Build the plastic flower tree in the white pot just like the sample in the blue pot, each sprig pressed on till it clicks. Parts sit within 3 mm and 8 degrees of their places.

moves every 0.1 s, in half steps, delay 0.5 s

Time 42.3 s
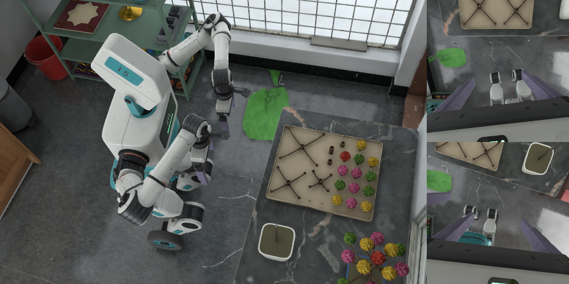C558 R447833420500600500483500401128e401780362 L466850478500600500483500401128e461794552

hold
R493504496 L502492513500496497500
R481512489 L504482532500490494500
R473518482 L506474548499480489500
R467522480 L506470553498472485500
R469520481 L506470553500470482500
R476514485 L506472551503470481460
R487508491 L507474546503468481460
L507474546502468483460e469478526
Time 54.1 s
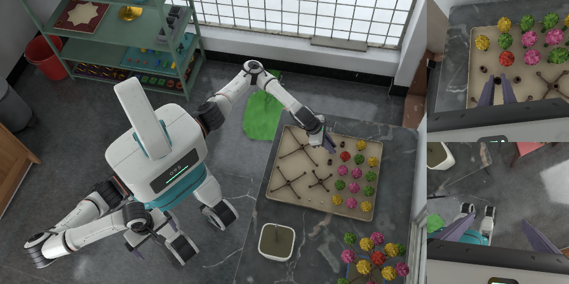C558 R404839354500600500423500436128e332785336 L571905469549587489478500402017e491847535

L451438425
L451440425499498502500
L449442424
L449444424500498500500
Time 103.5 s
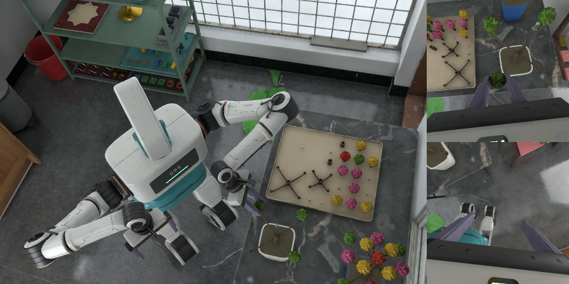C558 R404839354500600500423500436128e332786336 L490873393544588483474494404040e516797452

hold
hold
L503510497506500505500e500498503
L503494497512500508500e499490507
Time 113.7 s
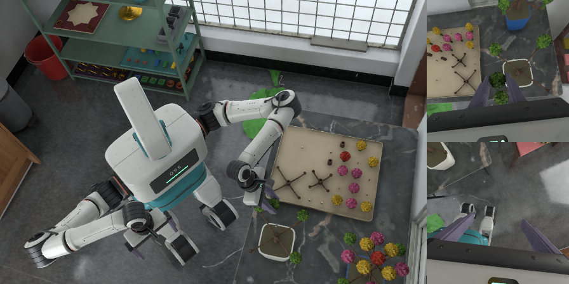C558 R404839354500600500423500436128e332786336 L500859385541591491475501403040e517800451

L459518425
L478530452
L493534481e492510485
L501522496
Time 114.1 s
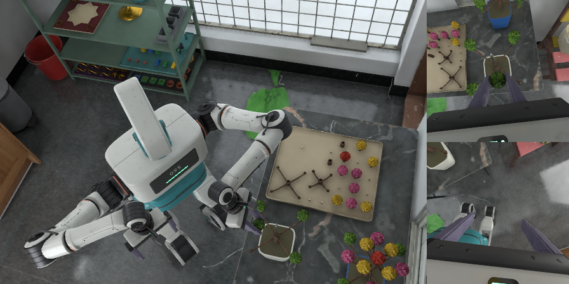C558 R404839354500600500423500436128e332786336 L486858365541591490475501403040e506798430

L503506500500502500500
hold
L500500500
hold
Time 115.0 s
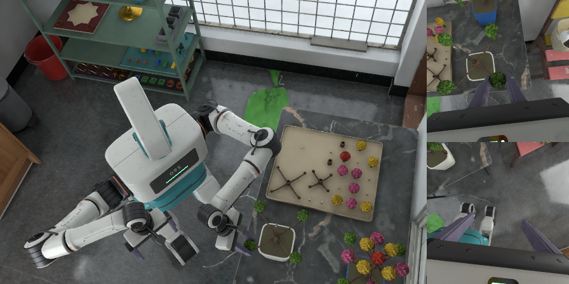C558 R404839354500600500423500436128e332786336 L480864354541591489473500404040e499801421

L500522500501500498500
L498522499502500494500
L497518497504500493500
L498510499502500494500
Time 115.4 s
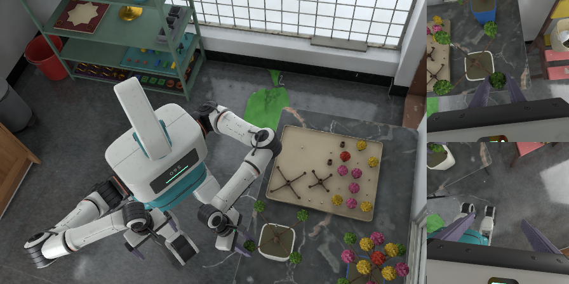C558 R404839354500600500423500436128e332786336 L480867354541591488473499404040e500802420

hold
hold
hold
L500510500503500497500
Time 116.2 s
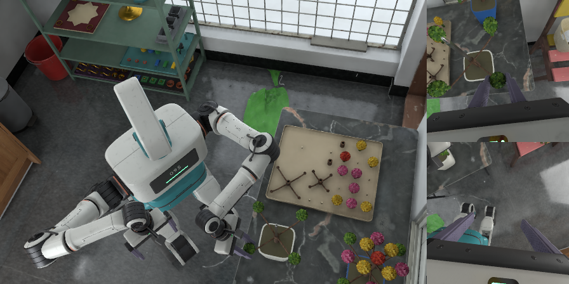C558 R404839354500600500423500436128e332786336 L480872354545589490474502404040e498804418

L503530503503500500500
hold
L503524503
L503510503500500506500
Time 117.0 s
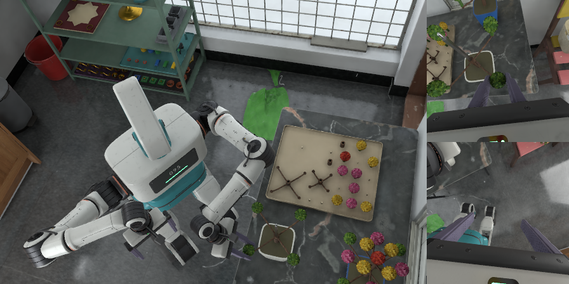C558 R404839354500600500423500436128e332786336 L479875353551585492474507404040e494805414

hold
L500498500
hold
hold
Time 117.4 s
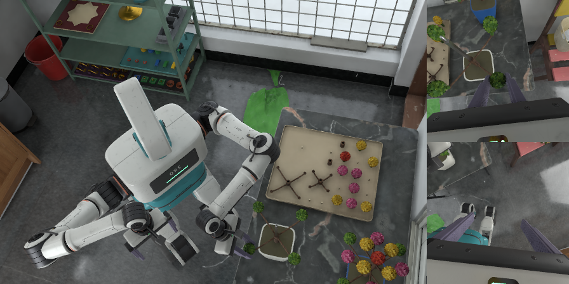C558 R404839354500600500423500436128e332786336 L480871354540591487473498404040e501804420

hold
L500504500501500496500
L498508499502500494511
hold
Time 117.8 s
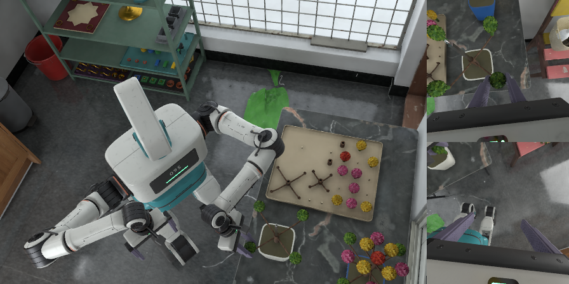C558 R404839354500600500423500436128e332786336 L480870354538592486473496404040e502804422

L500502500
hold
hold
hold
L488480505
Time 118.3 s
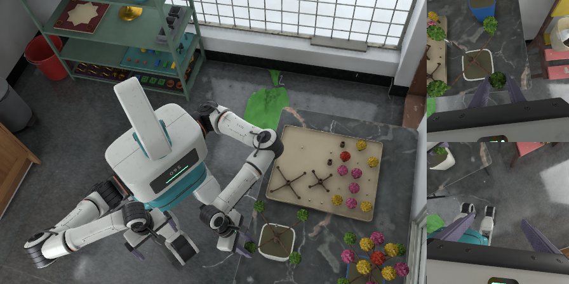C558 R404839354500600500423500436128e332786336 L480871354540591487473498404040e501804420

L480458511
L491444532
L514444554498500499485
L540458572500498497500
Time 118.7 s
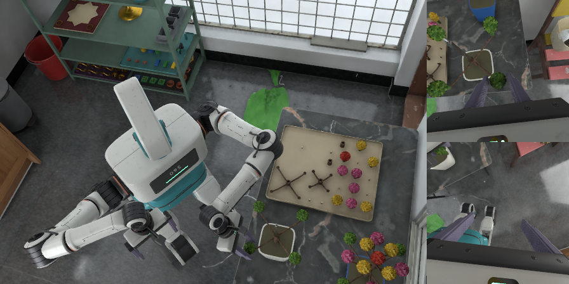C558 R404839354500600500423500436128e332786336 L480871354540591487473498404051e501804420

L559474581
L569488582500500497500
L574494580501500496500
L574500580501498496500e542506592
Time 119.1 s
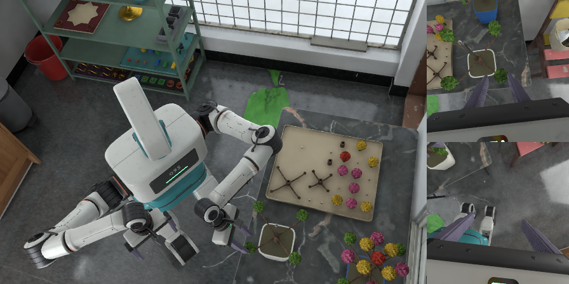C558 R404839353500600500423500436128e332786336 L479860361541590486473497404051e502798425

L574506580501498496500
L575508579501498496500
L576512577502498494500
L576514577502498494500
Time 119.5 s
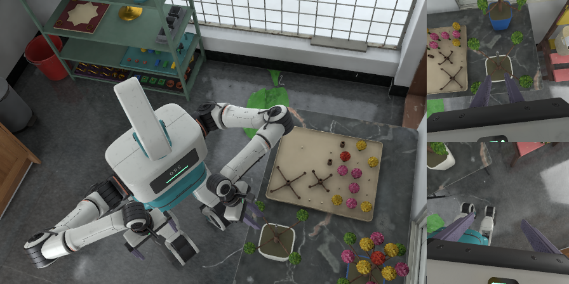C558 R404839354500600500423500436128e332786336 L493856379543589486473497404036e514798444

L573518577501498496500
L573520577500498494500
L575522576500500494500
L574526573500500494500
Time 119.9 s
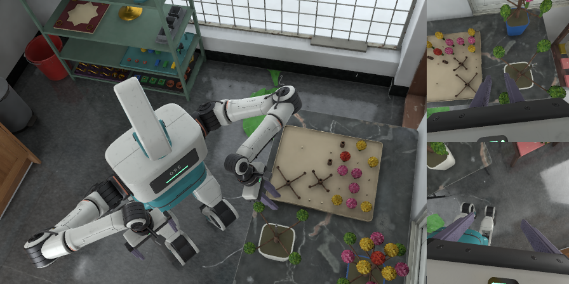C558 R404839354500600500423500436128e332786336 L509858396546588486474498403036e521803467

L574528573500498494500
L572532573501498496500
L572534573501498496500
L571538570500498494500
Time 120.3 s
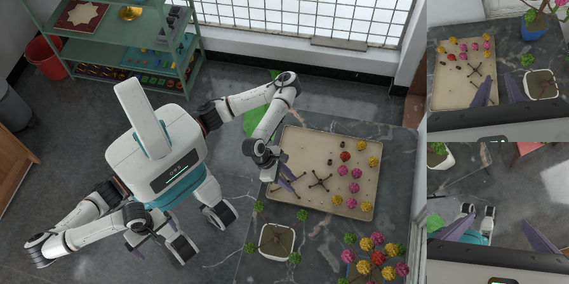C558 R404839354500600500423500436128e332786336 L525862413549586486474498403036e522814491

L570540569500498494500
L568544568500500494500e448542563
L567550566e450540552
L564556564500498497500
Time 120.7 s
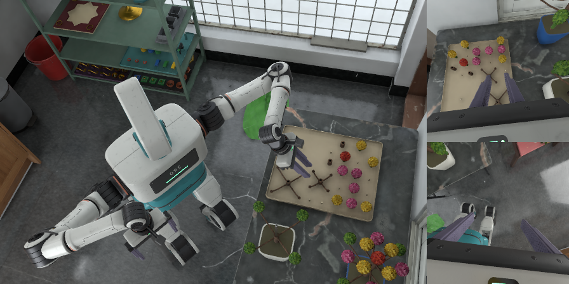C558 R404839354500600500423500436128e332786336 L541869429552584486475499403036e515826512

L558562558500498497500
L547570549500500497500
L536572534
L518560519e491504508
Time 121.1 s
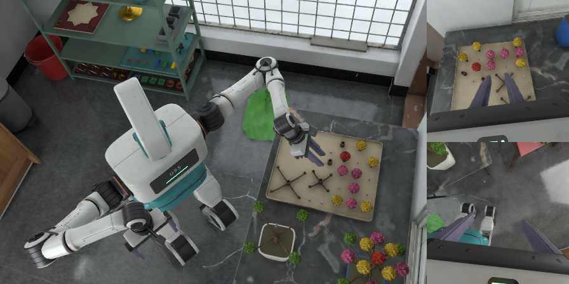C558 R404839354500600500423500436128e332786336 L557879445554583486475500403036e504835527

L505544507e497508500
L500522500e500500500
Le501498498
hold
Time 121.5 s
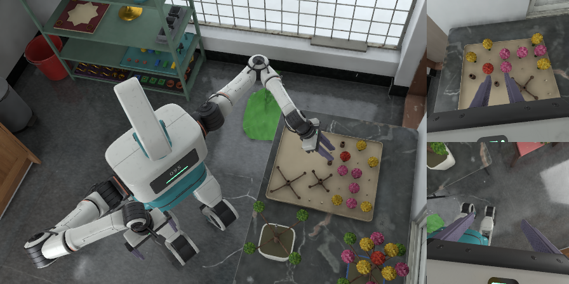C558 R404839354500600500423500436128e332786336 L567894455555582486475500403036e497837533

hold
L500518500
L501534498
L501542498
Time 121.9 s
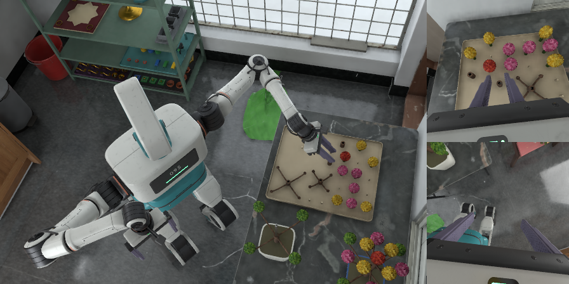C558 R404839354500600500423500436128e332786336 L568900456556582486475500403036e497838533

L498544499
L499538502
L500528500
L498516499
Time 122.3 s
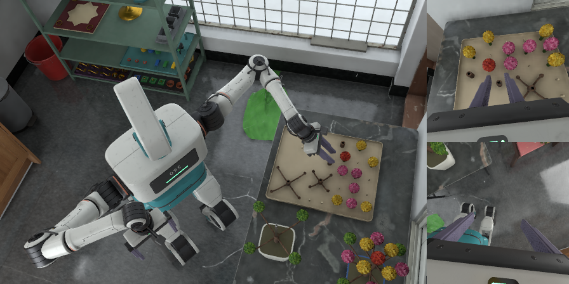C558 R404839354500600500423500436128e332786336 L568904456556582486476500403036e497838532

hold
hold
L500500500502500501464
hold
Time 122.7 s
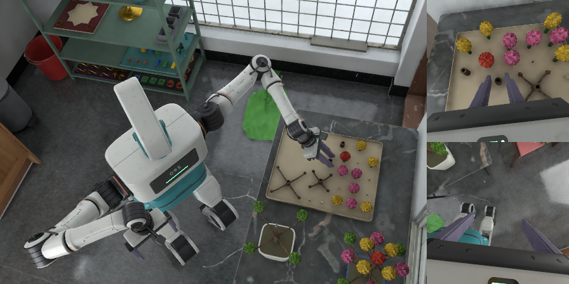C558 R404839354500600500423500436128e332786336 L568912456556582486476500403036e499837531

L500500500500500500500
hold
hold
hold
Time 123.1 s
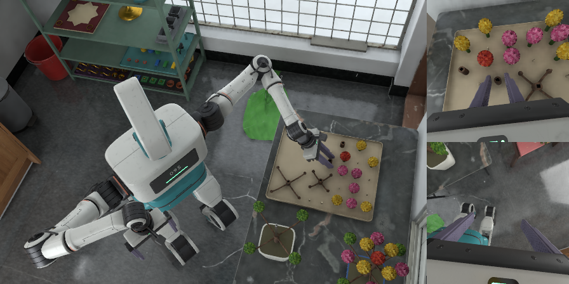C558 R404839354500600500423500436128e332786336 L568913456555582486475500403036e500836531

hold
hold
L500474500
L498448496e491508508
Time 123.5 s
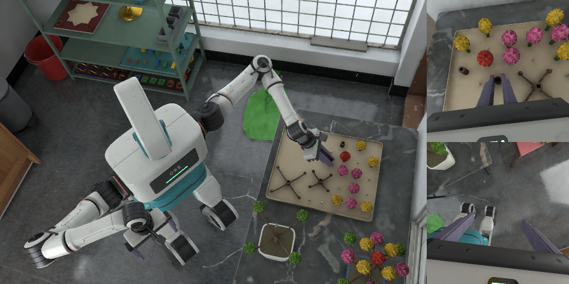C558 R404839354500600500423500436128e332786336 L568913456555582486475500403017e500836531

L484430478500502500500e497510500
L472422459500506500500
L461422445500508500500
L455428436500510500500
L451430431500510500500
L450432430500512500500
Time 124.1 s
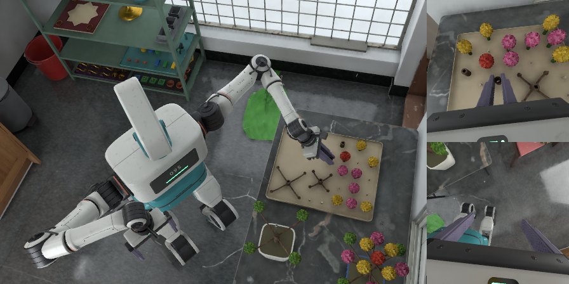C558 R404839354500600500423500436128e332786336 L567905455555582486475500403017e498838532

L448436428502514501500
L447438427502514501500
L447440424500514500500
L447442424500514500500
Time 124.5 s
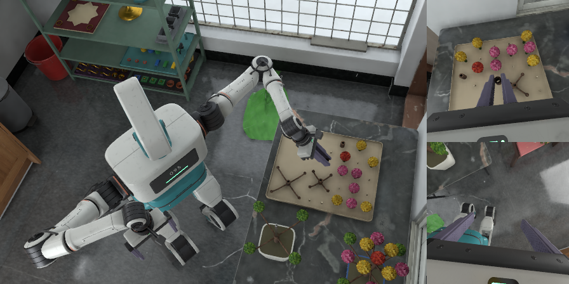C558 R404839354500600500423500436128e332785336 L558888443555582482469500405017e504835526

L447442424499514502500
L447442424499514502500e526444430
L445442423500514500500e522440429
L445442423498514499500
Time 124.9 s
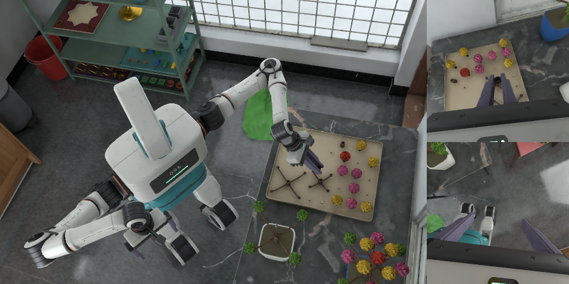C558 R404839354500600500423500436128e332785336 L547874426553582477460501409017e514827514

L445446423500514500500
L444448422499514502500
L442448423499512502500
L442450423500512500500e489448419
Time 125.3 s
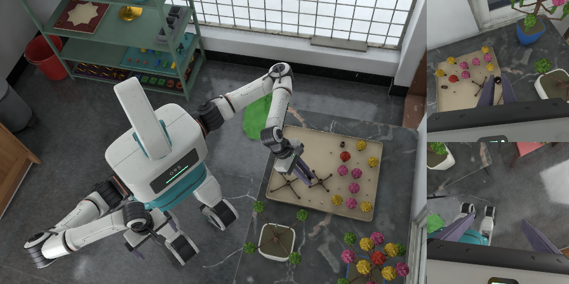C558 R404839354500600500423500436128e332786336 L535861410550582472450500413017e521816498

L442452420498510499500e482448418
L442456420497508500500e476454418
L445468423
L449482431
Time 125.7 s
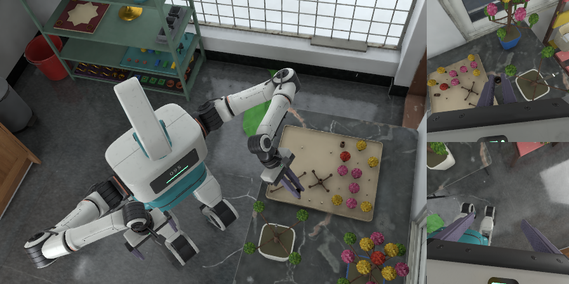C558 R404839354500600500423500436128e332786336 L523849392546582467442500419017e522804480

L469506457
L489526482
L500522497
hold
